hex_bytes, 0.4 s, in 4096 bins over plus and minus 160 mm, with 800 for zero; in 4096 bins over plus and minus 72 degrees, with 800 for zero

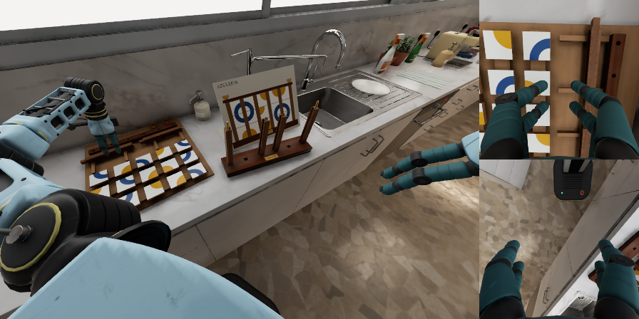R 307 226 118, 0 100 0, -85 0 52, 112, tips 19 -66 131, 19 66 131, -19 66 131, -19 -66 131. L -499 444 452, -17 98 -11, -55 0 83, 33, tips 19 24 131, 19 -24 131, -19 -24 131, -19 24 131. Base. Head 32 49. Camera 1469, 0 75 66, 100 0 0

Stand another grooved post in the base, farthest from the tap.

80080080080080080000080080080080080080080080080080080080082981C8037FF805809B4C800800800800800800800800800800800800800800800800800
